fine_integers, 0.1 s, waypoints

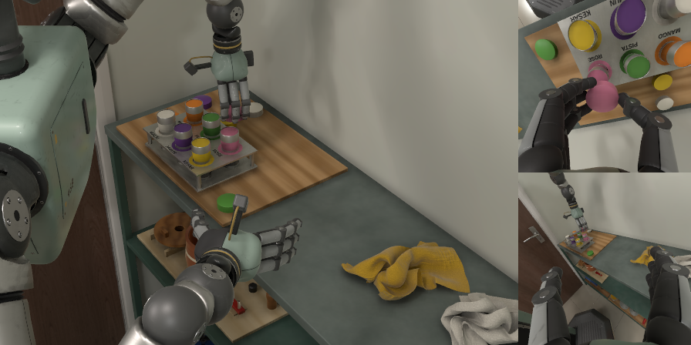R 386 -44 318, 15 94 -30, 97 -19 -13, 126, tips 0 -75 145, 23 74 147, 0 74 147, -23 74 147. L 308 569 153, 2 -3 -100, -28 96 -3, 43, tips 0 28 144, 23 -20 145, 0 -33 147, -23 -25 146. Base. Camera 481 -1030 1122, -6 81 -58, 100 6 -2
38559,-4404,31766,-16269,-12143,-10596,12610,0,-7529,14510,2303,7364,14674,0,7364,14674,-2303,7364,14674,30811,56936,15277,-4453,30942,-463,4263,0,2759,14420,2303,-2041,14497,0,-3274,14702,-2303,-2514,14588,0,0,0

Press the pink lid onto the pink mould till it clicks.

38572,-4375,31765,-16271,-12146,-10600,12610,0,-7528,14510,2303,7361,14675,0,7361,14675,-2303,7360,14675,30153,55526,15528,-5408,30843,-625,2845,0,854,13818,2303,-1729,14403,0,-1172,14202,-2303,-1699,14392,12,-11,0
